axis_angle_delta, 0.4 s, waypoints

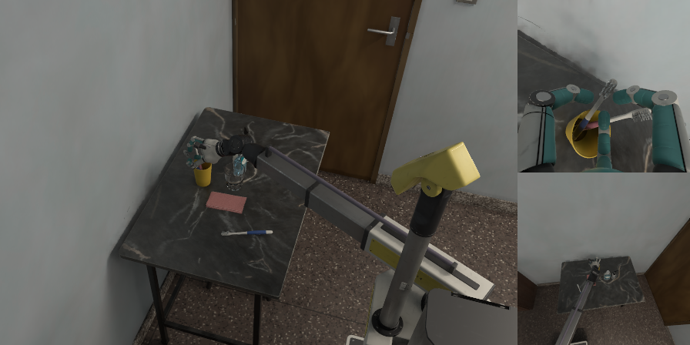R 460 972 147, 7 84 -53, 99 -1 11, 30, tips 0 -24 133, 19 11 133, -19 12 133. Camera -920 336 1533, 69 18 -70, 28 -96 3

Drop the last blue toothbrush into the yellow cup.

position: -0.4 -1.3 0.4; rotation: 0.38 -0.92 0.00 2.8; gripper: 3.0; thumb: 0.0 0.1 0.0; index: 0.0 0.0 0.0; middle: 0.0 0.0 0.0
